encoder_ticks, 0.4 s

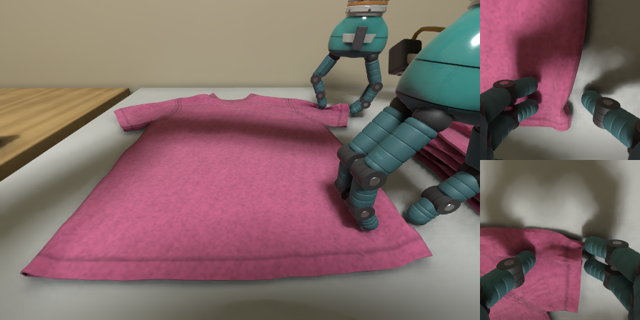R joints 121 52 -116 76 117 -62 151, 596 -204 22, -1 0 -100, -38 -92 0, 45, tips 0 -32 145, 12 30 147, -12 30 147. L joints 106 8 -76 92 -96 95 17, 315 -140 20, -3 10 -99, 1 -99 -10, 40, tips 0 29 145, 12 -28 146, -12 -28 147. Torso joints 412. Base. Head 0 34. Camera 188 0 159, 83 0 -56, 0 -100 0
3427,2640,723,2910,3376,1348,3762,45,0,-32,145,12,30,147,-12,30,147,3255,2135,1181,3095,951,3127,2239,40,0,29,145,12,-28,146,-12,-28,147,412,0,0,2048,2048,2439

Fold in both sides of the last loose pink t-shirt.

3418,2638,722,2918,3367,1362,3766,45,0,-32,146,12,31,147,-12,31,147,3247,2148,1175,3123,928,3111,2252,40,0,30,146,12,-28,147,-12,-28,147,412,0,0,2048,2048,2439
